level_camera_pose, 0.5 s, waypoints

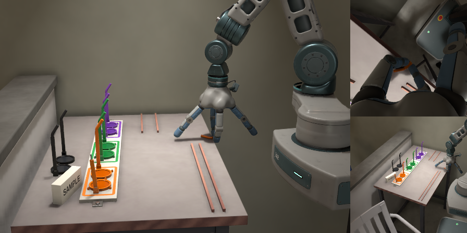R 123 483 1303, -1 100 0, 9 0 -100, 5, tips 0 -12 157, 117 0 144, 0 12 158, -117 0 144. Base. Camera 494, 0 31 95, 100 0 0
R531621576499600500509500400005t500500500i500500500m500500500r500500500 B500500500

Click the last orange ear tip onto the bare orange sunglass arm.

R531624576485599499509500400000t500502499i502500498m500496499r498500498
